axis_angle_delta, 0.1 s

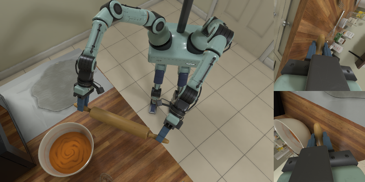R 547 -457 95, 51 -14 -85, -82 22 -53, 25. L 647 -82 93, 69 -41 -59, 59 -16 80, 24. Camera 938 -151 955, -51 -6 -86, -13 99 1

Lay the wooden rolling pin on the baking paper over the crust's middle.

right position: -4.1 -5.3 0.1; rotation: -0.03 0.24 -0.97 2.1; gripper: 0.0
left position: -3.0 -5.5 0.2; rotation: 0.03 -0.19 -0.98 2.6; gripper: 0.0
